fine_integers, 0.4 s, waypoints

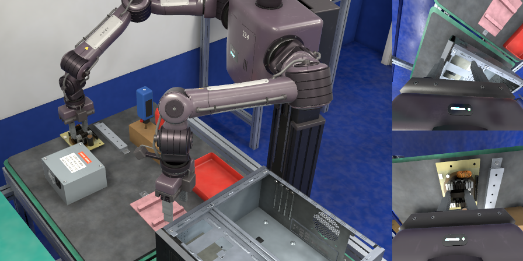R 613 -240 47, 0 -1 -100, -96 -28 0, 33. L 496 403 255, 0 0 -100, -74 -67 0, 66. Base. Camera 810 1258 1183, -31 -73 -61, -93 38 2
61295,-24017,4683,25104,-18816,74,3261,49641,40330,25455,28665,-12804,-57,6587,0,0,0

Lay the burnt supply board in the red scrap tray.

61142,-22317,12496,25107,-18828,74,1675,52506,45278,24970,28727,-12834,-7,6587,5,-6,2
